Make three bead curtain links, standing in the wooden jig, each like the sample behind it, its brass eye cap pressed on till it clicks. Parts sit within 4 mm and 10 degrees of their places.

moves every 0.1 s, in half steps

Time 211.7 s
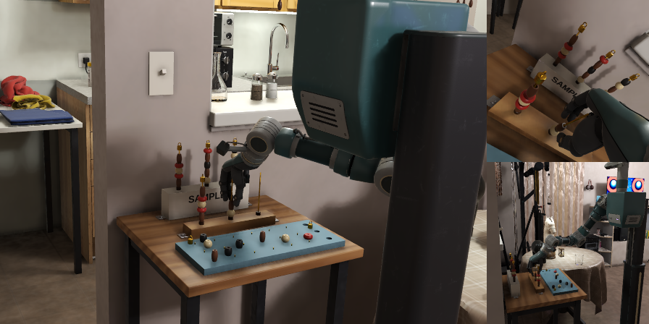C515 R496617609498600504450495586024t515527624i524567626m507567626r490540566l479539560e587578553

R501404496
R506408487
R511428474500498500500
R518460461500494500500
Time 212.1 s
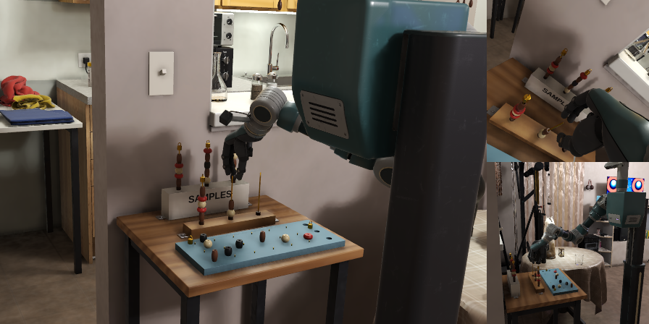C515 R498599607498600504450495586024t515527624i524567626m507567626r490540566l479539560e588575557

R523494447500492500500
R519528432498490499500
R509548421498488499500
R502560414500490500500e532524462
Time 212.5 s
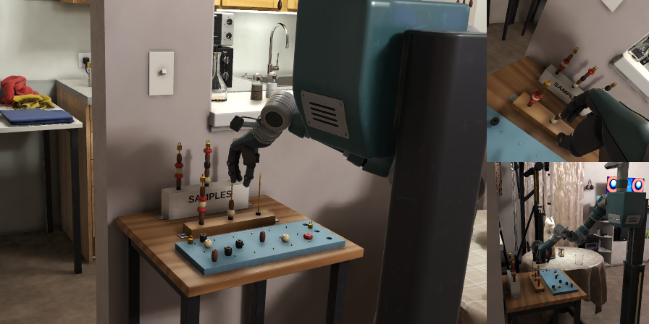C515 R502602593497600504443496582024t515527624i524567626m507567626r490540566l479539560e595578552

R498564410500490500500e528524456
R498566410500490500500e525524451
R500564414500490500500e522522452
R500554434e517516463
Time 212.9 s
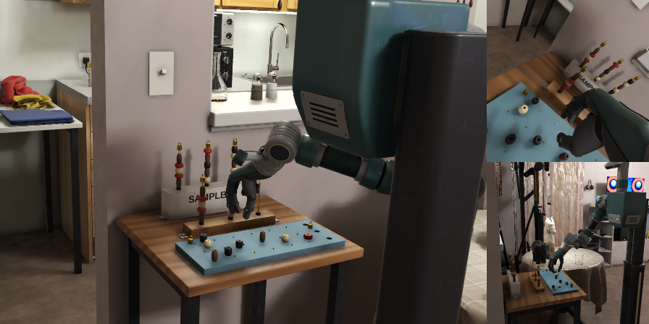C515 R502616575497600504438495578024t515527624i524567626m507567626r490540566l479539560e600584541

R500542458500496500500
R499524480
hold
hold
